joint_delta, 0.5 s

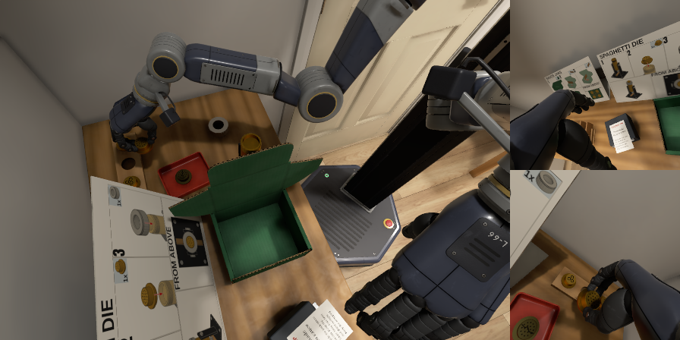R joints 17 38 31 69 -6 -67 -21, 553 -506 142, 1 -1 -100, 89 -45 1, 23, tips 16 28 124, 25 66 125, 6 66 125, -10 41 58, -22 40 52. L joints -63 65 43 97 -55 -98 -8, 503 4 387, 0 0 -100, -100 0 0, 96, tips 15 12 123, 21 -106 124, 4 -106 125, -13 -107 122, -28 -104 102. Torso joints 695. Base. Camera 641 -93 716, -35 -27 -90, -68 74 4

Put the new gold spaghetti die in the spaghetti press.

R401407506789518297524485t502525491i497487496m500487495r499501498l500501500 L500500500500500501501500 B500500500
